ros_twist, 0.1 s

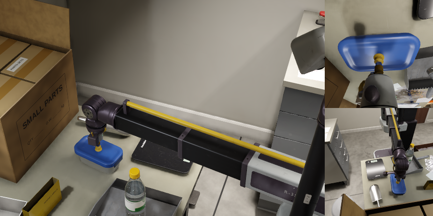R 211 860 67, 0 0 -100, 0 -100 0, 0. Camera -874 255 1306, 72 25 -65, 34 -94 2

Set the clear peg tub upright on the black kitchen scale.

twist: {linear: {x: -0.002, y: 0.000, z: -0.026}, angular: {x: 0.00, y: 0.00, z: 0.00}}
gripper: {position: 0.000}
